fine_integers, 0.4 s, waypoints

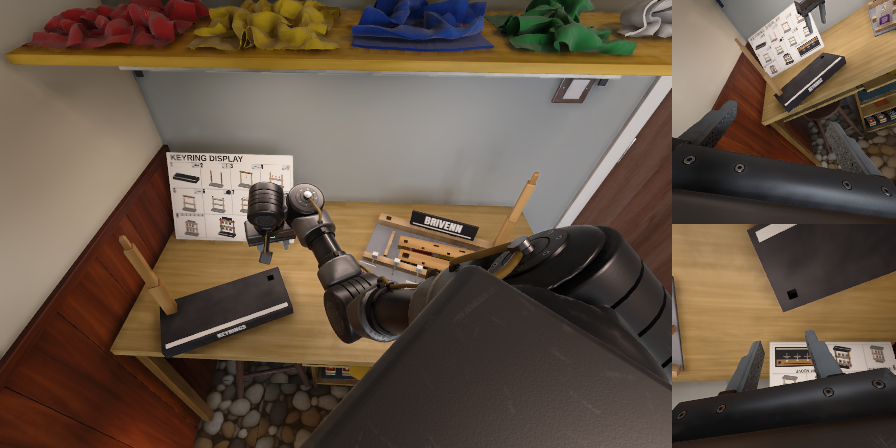R 611 -334 176, 26 -13 -96, 51 86 2, 51. L 341 138 268, 75 -59 -30, -59 -40 -70, 110. Base. Head -45 46. Camera 107 -58 826, 49 -49 -72, -71 -71 0
61060,-33400,17567,7521,27485,-888,5117,34109,13758,26791,-18185,16611,-18014,11000,0,0,0,-7864,7980

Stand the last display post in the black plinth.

55529,-48218,16795,9561,26743,-875,5117,34108,13797,26764,-18187,16605,-18016,11000,-3,0,0,-7878,7980
